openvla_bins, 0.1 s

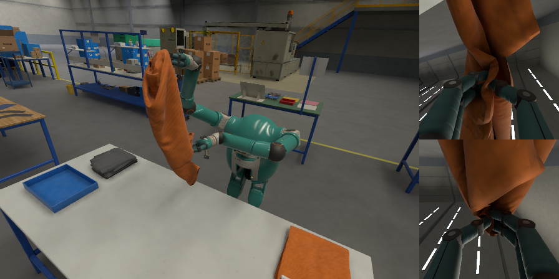R -173 -309 749, -43 24 -87, 89 30 -35, 0, tips 0 -5 141, 12 9 145, -12 8 145. L -105 56 930, -69 28 -67, 71 4 -71, 0, tips 0 5 141, 12 -7 144, -12 -6 144. Base. Camera 909, 5 -89 -45

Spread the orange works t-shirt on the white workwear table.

118 130 133 130 127 130 0 128 128 128 128 128 128 128 128 128 135 124 125 122 132 123 0 128 128 128 128 128 128 128 128 128 128 128 128
